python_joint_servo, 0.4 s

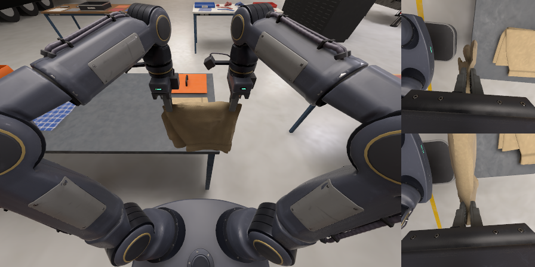R joints -48 17 -22 75 -12 98 115, 404 -110 1152, 0 0 -100, 100 1 0, 8. L joints -36 16 -5 76 -16 99 -60, 403 106 1152, 0 0 -100, 100 1 0, 7. Torso joints 452. Base. Head 0 52. Camera 46 -2 1459, 61 0 -79, 0 -100 0
right.servo_j([-0.838, 0.295, -0.383, 1.314, -0.202, 1.710, 2.014])
right.gripper.move(0.008)
left.servo_j([-0.622, 0.276, -0.081, 1.320, -0.278, 1.726, -1.041])
left.gripper.move(0.007)
torso.move(0.452)
base.move(0.000, 0.000, 0.000)
head.move(0.000, 0.909)

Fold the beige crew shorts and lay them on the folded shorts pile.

right.servo_j([-0.839, 0.293, -0.383, 1.315, -0.203, 1.712, 2.017])
right.gripper.move(0.004)
left.servo_j([-0.623, 0.275, -0.080, 1.320, -0.278, 1.727, -1.041])
left.gripper.move(0.004)
base.move(0.000, -0.014, 0.028)
